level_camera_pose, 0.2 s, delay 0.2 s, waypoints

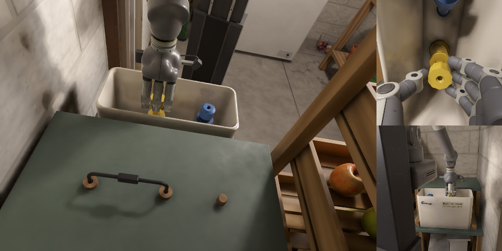R -2 509 515, 0 100 0, -2 0 -100, 38, tips 0 -30 176, 30 23 176, 0 31 178, -30 23 176. Camera 1392, 13 76 63, 98 -17 0
R499627379500600500498500400038t500500500i500500500m500500500r500500500

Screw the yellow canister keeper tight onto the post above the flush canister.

R500627378500600500421500439024t500511497m500490498
